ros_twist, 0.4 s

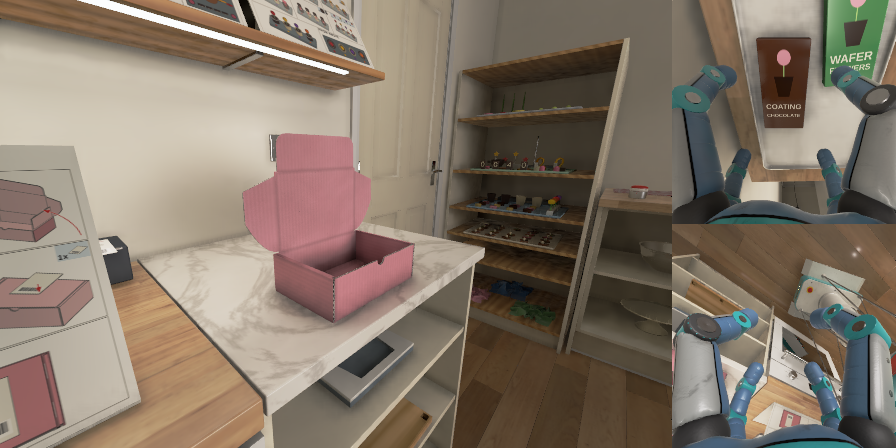R 411 -183 284, -1 0 -100, -88 48 1, 61, tips 0 -38 123, 38 0 123, 0 37 123, -37 0 123. L 187 806 89, 0 1 -100, 38 -93 -1, 101, tips 0 57 123, 58 0 123, 0 -57 123, -58 0 123. Base. Head 24 14. Camera 162 38 257, 89 40 -24, 41 -91 0

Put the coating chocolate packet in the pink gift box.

right_twist: {linear: {x: 0.000, y: 0.000, z: 0.000}, angular: {x: 0.00, y: 0.00, z: 0.00}}
right_gripper: {position: 0.062}
right_thumb: {thumb_x: 0.000, thumb_y: 0.000, thumb_z: 0.000}
right_index: {index_x: 0.000, index_y: 0.000, index_z: 0.000}
right_middle: {middle_x: 0.000, middle_y: 0.000, middle_z: 0.000}
right_ring: {ring_x: 0.000, ring_y: 0.000, ring_z: 0.000}
left_twist: {linear: {x: -0.008, y: 0.000, z: -0.088}, angular: {x: 0.00, y: 0.00, z: 0.09}}
left_gripper: {position: 0.090}
left_thumb: {thumb_x: 0.000, thumb_y: -0.015, thumb_z: 0.003}
left_index: {index_x: -0.022, index_y: 0.000, index_z: 0.003}
left_middle: {middle_x: 0.000, middle_y: 0.023, middle_z: 0.003}
left_ring: {ring_x: 0.022, ring_y: 0.000, ring_z: 0.003}
cmd_vel: {linear: {x: 0.000, y: 0.000}, angular: {z: 0.000}}
head: {pan: 0.00, tilt: 0.00}
